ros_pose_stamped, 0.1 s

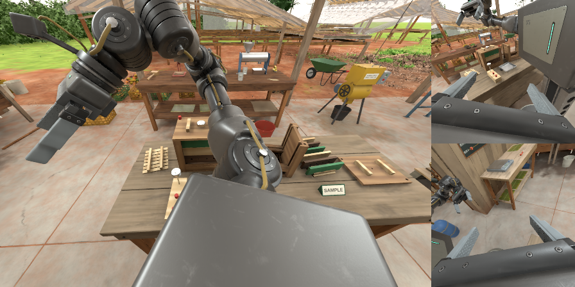R 400 -181 1338, 42 72 -56, 84 -54 -7, 110. L 338 187 1200, -24 -95 -22, -88 30 -36, 110. Base. Head -73 41. Camera 74 -81 1486, 22 -73 -65, -96 -28 0
right_pose: {position: {x: 0.3998, y: -0.1813, z: 1.3384}, orientation: {x: -0.782, y: -0.408, z: -0.399, w: 0.250}}
right_gripper: {position: 0.1100}
left_pose: {position: {x: 0.3381, y: 0.1870, z: 1.2001}, orientation: {x: 0.357, y: -0.694, z: 0.470, w: 0.412}}
left_gripper: {position: 0.1100}
base: {forward: 0.0000, left: 0.0000, turn_left: 0.000}
head: {pan: -1.282, tilt: 0.712}

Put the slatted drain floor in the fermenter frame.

right_pose: {position: {x: 0.4274, y: -0.2251, z: 1.3093}, orientation: {x: -0.790, y: -0.399, z: -0.398, w: 0.241}}
left_pose: {position: {x: 0.3381, y: 0.1867, z: 1.2000}, orientation: {x: 0.357, y: -0.694, z: 0.470, w: 0.412}}
base: {forward: 0.0001, left: 0.0000, turn_left: 0.000}
